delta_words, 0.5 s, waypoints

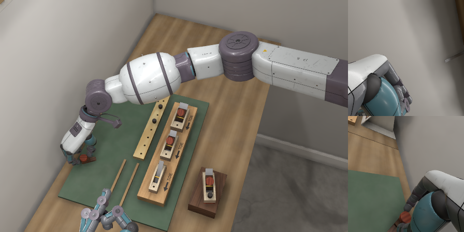R -302 1083 603, 0 100 0, -78 0 -62, 14, tips 22 34 153, 23 83 155, 8 54 93. L -131 699 294, 4 -18 98, 100 0 -4, 0, tips 29 -54 100, 26 -60 154, 8 -54 93. Base. Camera 1130, 1 81 58, 100 -1 0

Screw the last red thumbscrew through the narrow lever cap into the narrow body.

R near 1 tipaway 0 close 7t500505500i501494500m500500500 L right 0t500500500i500500500m500500500 B500500500
